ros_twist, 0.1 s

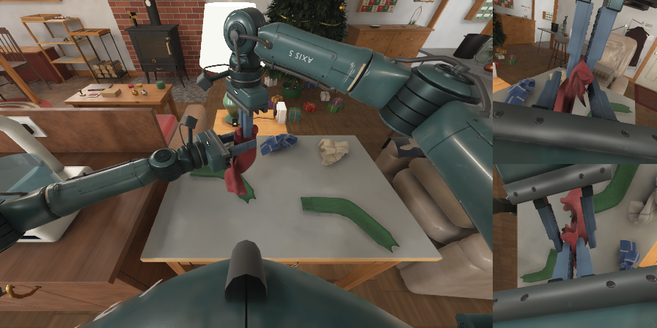R 498 1 1052, 0 0 -100, 88 48 0, 6. L 499 -2 1027, 47 -88 0, -88 -47 0, 40. Base. Head 0 45. Camera 111 0 1321, 71 0 -71, 0 -100 0

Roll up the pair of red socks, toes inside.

right_twist: {linear: {x: 0.000, y: 0.000, z: 0.000}, angular: {x: 0.00, y: 0.00, z: 0.00}}
right_gripper: {position: 0.004}
left_twist: {linear: {x: 0.000, y: 0.000, z: 0.000}, angular: {x: 0.00, y: 0.00, z: 0.00}}
left_gripper: {position: 0.033}
cmd_vel: {linear: {x: 0.000, y: 0.000}, angular: {z: 0.00}}
head: {pan: 0.00, tilt: 0.00}
